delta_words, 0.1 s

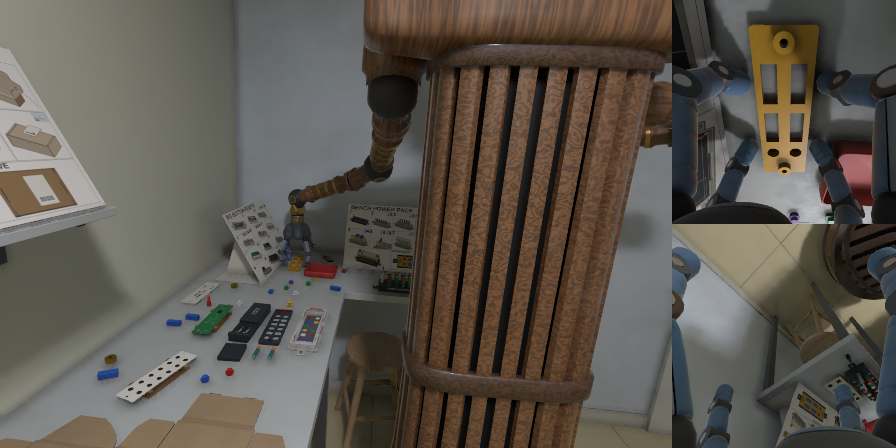R 750 266 1224, 0 100 0, -100 0 9, 195, tips 0 -110 179, 109 0 179, 0 109 179, -109 0 179. L -156 534 1551, 0 100 0, 76 0 65, 94, tips 0 57 179, 56 0 179, 0 -57 179, -57 0 179. Base. Camera 553, 1 23 97, 100 -4 0

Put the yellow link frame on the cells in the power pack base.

R right 0r500500500 L down 2 tipaway 0t500500500i500500500m500500500r500500500 B500500500
